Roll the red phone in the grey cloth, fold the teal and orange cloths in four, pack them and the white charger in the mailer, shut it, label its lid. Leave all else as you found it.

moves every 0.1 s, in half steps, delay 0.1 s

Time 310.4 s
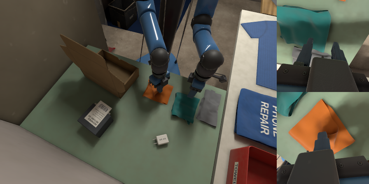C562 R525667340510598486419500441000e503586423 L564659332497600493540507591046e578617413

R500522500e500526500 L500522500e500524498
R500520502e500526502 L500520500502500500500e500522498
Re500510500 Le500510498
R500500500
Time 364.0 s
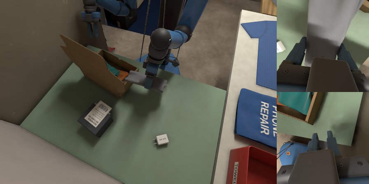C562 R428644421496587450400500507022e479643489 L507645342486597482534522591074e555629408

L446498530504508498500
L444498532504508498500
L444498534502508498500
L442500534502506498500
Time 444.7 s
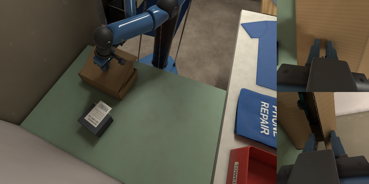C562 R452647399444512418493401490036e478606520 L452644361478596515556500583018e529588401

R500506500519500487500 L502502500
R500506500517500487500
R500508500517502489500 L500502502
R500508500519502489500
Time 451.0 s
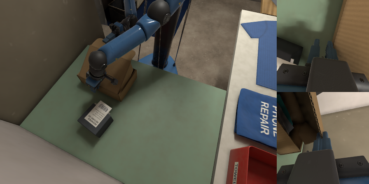C562 R450632396438498421501400502002e477623521 L437658338466594497542518589018e518588389

R498502500490502507500
R498504500487502509500
R498504498483502509500 L502500502500498500500
R498504496481502511500
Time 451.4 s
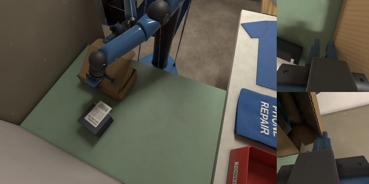C562 R449633396439488422506401510002e478624519 L438658338466594497542518589018e519589389

R498504496481502511500
R496506496481500511500
R496506496481500511500
R498506496481502511500
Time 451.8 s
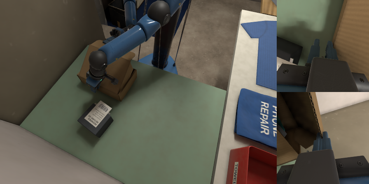C562 R449634395441471425513404526002e479626514 L438659338466594497541518589018e519589390

R498506494479502511500
R496506494479502511500
R496506494481502511500 L502498502
R496506494481502511500
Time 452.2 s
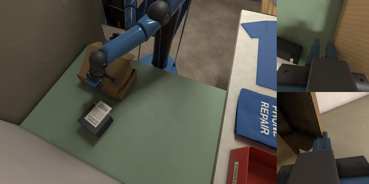C562 R449636394443457430520410539002e481628508 L438659338466594497541518589018e519589390

R498504494481500511500
R498504494485500509500 L500500502
R498502496490502507500
R498500498494502504500
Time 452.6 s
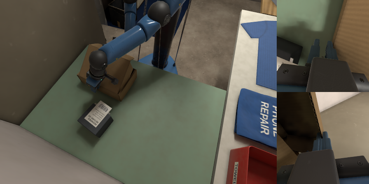C562 R448637393447443437527418551002e481630499 L438658338466594497541518589018e519590390

hold
hold
R500498500500500500534
hold
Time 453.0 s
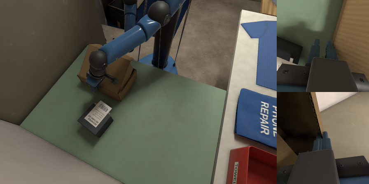C562 R448637393448441438528420553002e482630497 L438658338466594497541518589018e519590390

hold
hold
hold
hold
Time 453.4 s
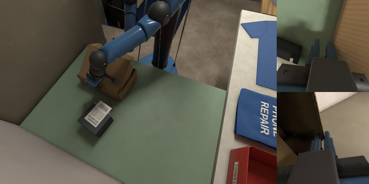C562 R448637393448441438528420553025e482630497 L438658338466594497541518589018e519590390

hold
hold
R500502498
R498508494
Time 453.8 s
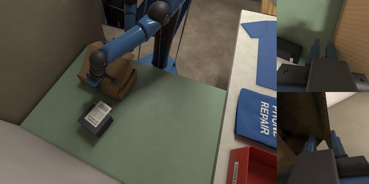C562 R448637393448441439528420553037e482630497 L438658338466594497541518589018e519590390

R494512492
R493514490500502500500
R493514488
R495510490
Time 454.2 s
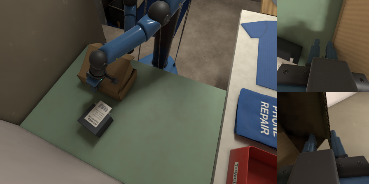C562 R447640392447441439529420553037e482630494 L438658338465594497541518589018e519590390

hold
hold
hold
R500502498506500498500
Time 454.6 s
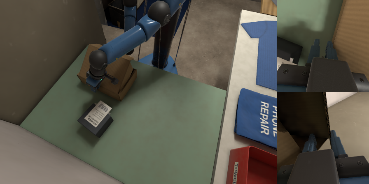C562 R447641391447441439528420553037e481630493 L438658338466594497541518589018e519590390

R500504498512498495500
R500506496516498493500
R498508496519498491500
R498510496521498491500
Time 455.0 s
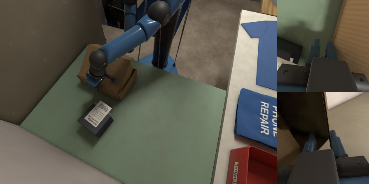C562 R447641391446448434525415547037e482630496 L438658338465594496541519589018e519590390

R498510496521498491500
R498508494521498489500
R498508494523498488500
R498508496523498490500
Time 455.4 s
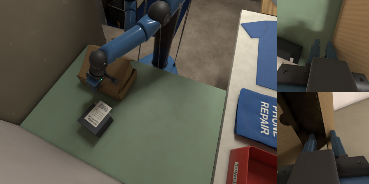C562 R446643390443465426517407532037e482628505 L438658338465594496541519589018e519590390

R500508496521498491500
R500508496521498489500
R500508496521496489500
R500506498517496491500
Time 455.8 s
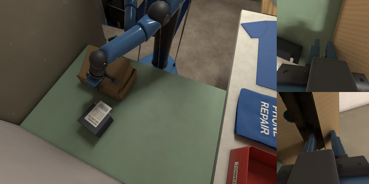C562 R446644390443479421510402519037e482627510 L438658338465594496541519589018e519590390

R500504498512498495500
R500502498508500497500
hold
hold
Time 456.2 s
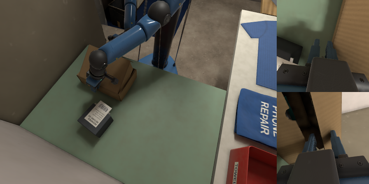C562 R446645390443486419507401512037e482626513 L438658338465594496541519589018e519590390

hold
hold
R498502496506500498500
R498504496512498493500
R500504498517498491500
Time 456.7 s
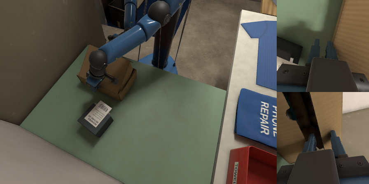C562 R446645390443490418505400508037e482626514 L438658338465594496541519589018e519590390

R500504498523498488500
R500506498525498486500
R500506498523496486500
R500506498523496486500
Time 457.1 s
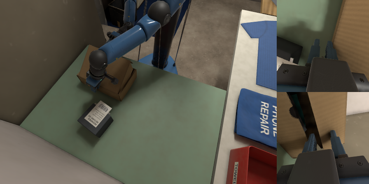C562 R446646390444507418497400494037e482625516 L438658338465594496541519589018e519590390

R500504500523498486500
R500506500523498486500
R500506498523498486500
R500506498523496486500
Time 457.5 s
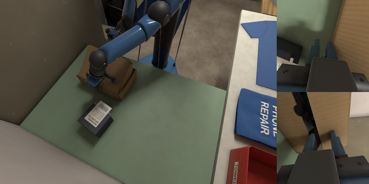C562 R447647391448528420486404475036e484625517 L438658338465594496541519589018e519590390

R500506498525496486500
R500506500525498486500
R500506500523496486500
R500510500523496486500
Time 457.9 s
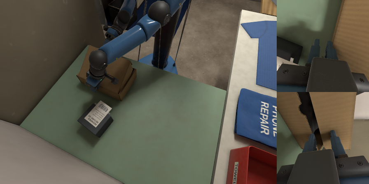C562 R447648391454546425478411459036e485626514 L438658338465594496541519589018e519590390

R500510500521498487500
R502510500517498489500
R502510500513498491500
hold
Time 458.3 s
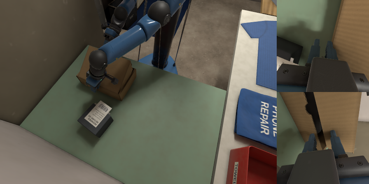C562 R447650392459559430473419448036e486627510 L438658338465594496541519589018e519590390

R500502498504500498500
hold
hold
hold
R498502494
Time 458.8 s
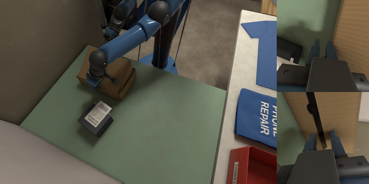C562 R447650392460560431472420447036e486627510 L438658338465594496541519589018e519590390

R497504492504498500500
R495504492506498500500
R495506492506498498500
R498508494
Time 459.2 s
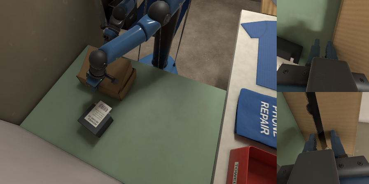C562 R447650391460562432472422445036e486628507 L438658338465594496541519589018e519590390

R500508496504500500500
R500510498504500500500
R500512498
R500510498
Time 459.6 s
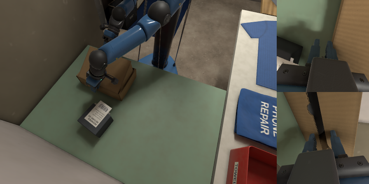C562 R447652391461563433472423443036e486628507 L438658338465594496541519589018e519590390

R500508498502500498500
hold
hold
hold
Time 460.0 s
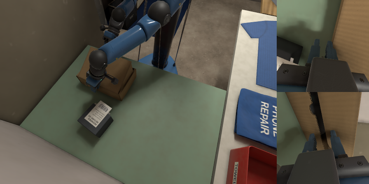C562 R447653391461564434471423443036e486628507 L438658338465594496541519589018e519590390

R500504498
R500508498
R500512500502498500500
R500514500
R500514502
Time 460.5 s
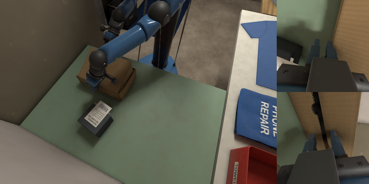C562 R447655391462564434472424442036e486628507 L438658338465594496541519589018e519590390

R502514502
R500514502
R500512500
R500510500
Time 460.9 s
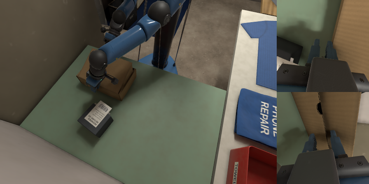C562 R447657392462564434472424442036e486628508 L438658338465594496541519589018e519590390

R500508500
R500506500
hold
hold
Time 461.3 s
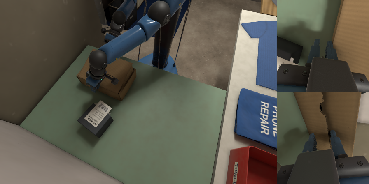C562 R447658392462565434472424442036e486627509 L438658338465594496541519589018e519590390

hold
R502498504
R505494510
R507484512
R507478510504500498500
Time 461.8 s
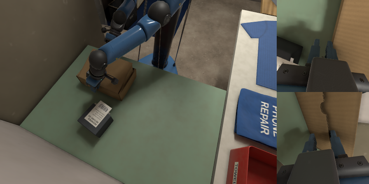C562 R448658393462565434472424442036e486627510 L438658338465594497541518589018e519590390

R504466500506498496500
R503454492508498494500
R503444486509498491500
R503442480509498491500
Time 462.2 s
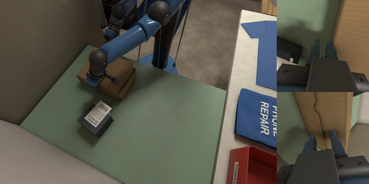C562 R449649393465569437470428438036e485628505 L438658338466594497541518589018e519590390

R504448476511498491500
R506456472513498491500
R509464459517498491500
R511472449519498489500
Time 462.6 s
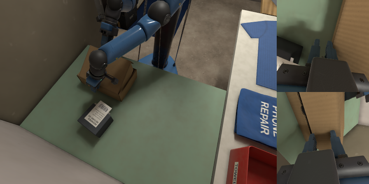C562 R450639389470575442466434433036e483630493 L438658338466594496541519589017e519590390

R511486445521498489500
R511500445521496491500
R511514445517496491500
R505524452515496491500
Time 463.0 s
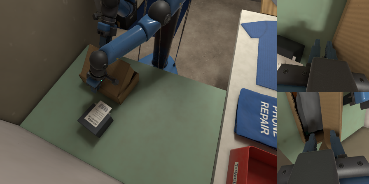C562 R452633379475585454462448424036e478629468 L438658337465594496542520589017e519589390

R502524466511496491500
R501520478508498494500
R499512490
R500506496
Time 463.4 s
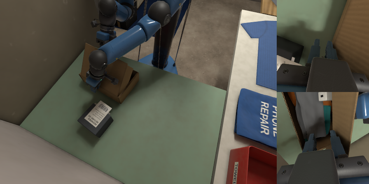C562 R453638373480590461460456420036e477628462 L438658337466594496541519589017e519589390

hold
hold
hold
R502504502498500500500
R504508506494502500500
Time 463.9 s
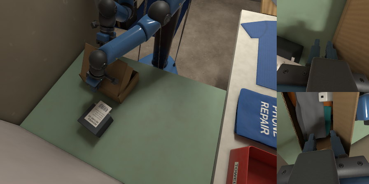C562 R453638373480590461460456420036e477628463 L438658337466594496541519589017e519589390

R509510511490506503500
R511512515486506503500
R511512515486506503500
R509512513486506503500
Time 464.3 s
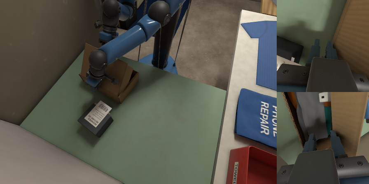C562 R455640375477586454458449425036e479630472 L438658337466594497541519589017e519589390

R509512511486506505500
R507510514486504507500
R507510512488502507500
R507510512489502509500
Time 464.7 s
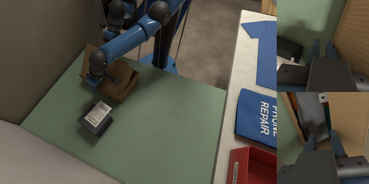C562 R457642378471580447458440432036e481631482 L438658338466594496541518589018e519589390

R505508510489502511500
R505508512489502511500
R507508514489502509500
R509508515489502509500
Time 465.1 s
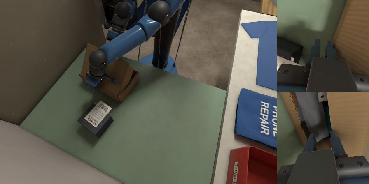C562 R459644381464572441462431439036e481630491 L438658338466594497541518589018e519589390

R509508515487502509500
R509506515487500509500
R509504513490500507500
R507504510494500504500
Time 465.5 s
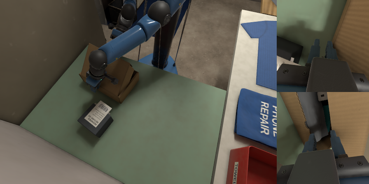C562 R460645384460565435465424445036e480630498 L438658338466594497541518589018e519589390

hold
R500502502
R500500500
hold
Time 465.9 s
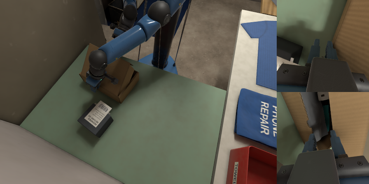C562 R461645385458562434467422447036e480629501 L438658338466594497541518589018e519590390

hold
R502496502494500504540
R504490504489502509540
R504486504483502511540
R504482502477500514540
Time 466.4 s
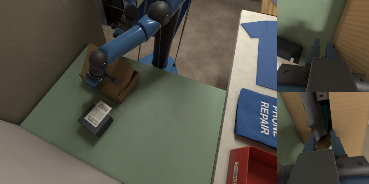C562 R462644386456558431469418451036e479629503 L438658338466594497541518589018e519590390

R504480500475500516540
R502480498477500516532
R500480498477500516500
R498482498475500516500
